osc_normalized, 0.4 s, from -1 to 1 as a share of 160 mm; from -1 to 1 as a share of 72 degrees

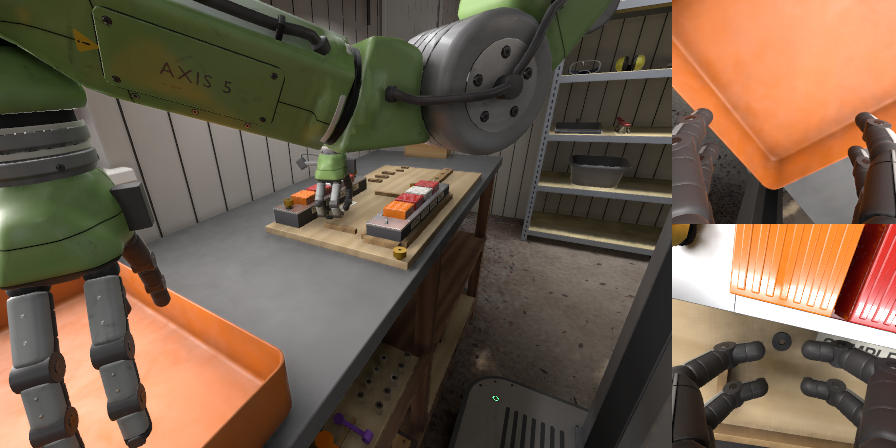R 545 90 878, 0 0 -100, 25 -97 0, 29, tips 19 -22 131, 18 22 131, -18 22 130, -18 -22 131. L 412 598 967, 0 0 -100, 83 -56 0, 126, tips 18 74 147, 18 -74 147, -18 -74 147, -18 74 147. Base. Camera 156 652 1152, 52 -75 -40, -83 -55 -6

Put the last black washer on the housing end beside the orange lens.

[-0.004, 0.007, -0.075, 0.000, 0.000, 0.000, 0.55, 0.000, 0.000, 0.000, 0.000, 0.000, 0.000, 0.000, 0.000, 0.000, 0.000, 0.000, 0.000, 0.000, 0.000, 0.000, 0.000, 0.000, 0.000, -1.00, 0.000, 0.000, 0.000, 0.000, 0.000, 0.000, 0.000, 0.000, 0.000, 0.000, 0.000, 0.000, 0.000, 0.000, 0.000]
